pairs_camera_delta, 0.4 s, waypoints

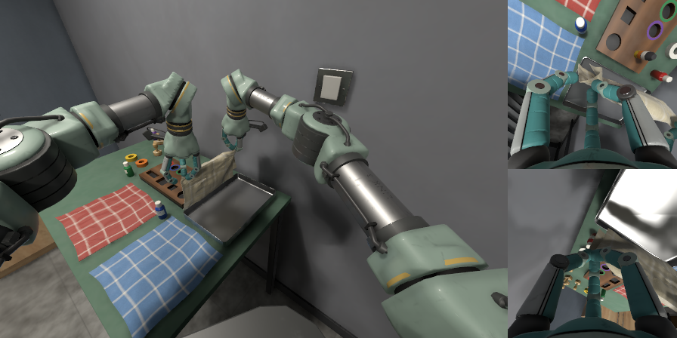R -69 -83 730, -10 58 81, -64 58 -50, 0, tips 0 -6 146, 6 1 141, -6 8 147. L -207 16 587, -15 76 64, -35 -64 68, 18, tips 0 7 146, 28 -16 147, -9 -6 148. Base. Head -19 35. Camera 533, 0 -82 -57

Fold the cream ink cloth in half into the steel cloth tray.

R: position x=+5 y=-2 z=+19 rotation rx=+1.6 ry=-1.4 rz=-0.6 grip=+27 thumb thumb_x=+0 thumb_y=+25 thumb_z=-18 index index_x=-20 index_y=-9 index_z=-16 middle middle_x=+30 middle_y=-21 middle_z=-28 | L: position x=+10 y=+0 z=+14 rotation rx=+0.9 ry=-1.5 rz=-0.4 grip=-3 thumb thumb_x=+0 thumb_y=-1 thumb_z=+0 index index_x=+0 index_y=+0 index_z=+0 middle middle_x=+3 middle_y=+2 middle_z=-1 | base forward=+0 left=+0 turn_left=+0.0
